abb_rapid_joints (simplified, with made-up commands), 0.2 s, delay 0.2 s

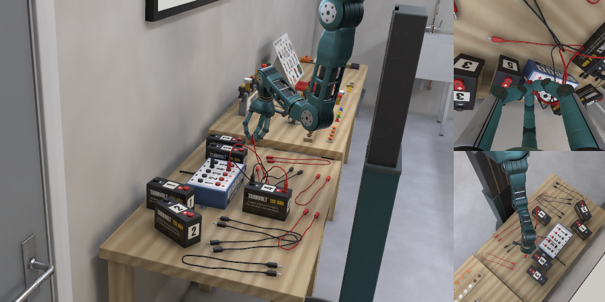R joints 36 0 112 -15 -95 -123, 348 -169 167, 15 30 -94, 5 95 31, 4, tips 0 -2 149, 12 7 151, -12 7 151. Torso joints 843. Base. Camera -56 1632 888, 25 -89 -39, -95 -30 6
MoveAbsJ [35.9,0.5,112.4,-15.1,-95.4,-122.8], v10, fine, tool0;
g_MoveTo 3.6;
Set_thumb [0.0,-2.1,148.5];
Set_index [12.4,7.2,151.2];
Set_middle [-12.0,6.9,151.2];
Set_torso [843.3];
Set_base [0.0,0.0,0.0];

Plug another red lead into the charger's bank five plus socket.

MoveAbsJ [30.3,8.0,108.8,1.6,-98.2,-141.7], v400, fine, tool0;
g_MoveTo 0.0;
Set_thumb [0.0,1.4,146.2];
Set_index [-3.7,0.1,142.2];
Set_middle [2.8,-1.0,142.3];
